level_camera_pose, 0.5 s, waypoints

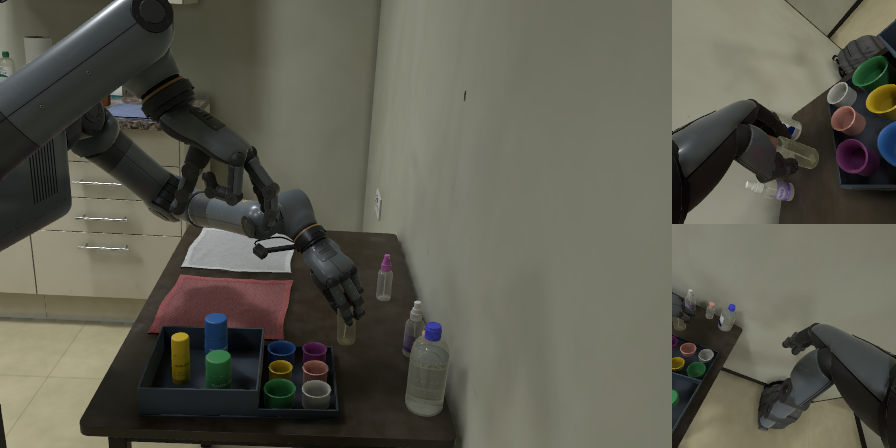R -124 271 751, 0 100 0, 98 0 -18, 96, tips 17 -13 122, 29 106 123, 6 107 125, -13 40 67. L 52 558 1034, 43 90 -3, -44 24 86, 27, tips 17 -25 124, 25 -68 125, 6 -68 125, -14 -43 56. Base. Camera 1420, 2 35 94, 100 -6 0
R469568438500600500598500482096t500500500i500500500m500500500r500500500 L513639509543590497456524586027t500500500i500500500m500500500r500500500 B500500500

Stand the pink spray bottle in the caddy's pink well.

L499639492543590497455524586012t500491498i500505499m500505498
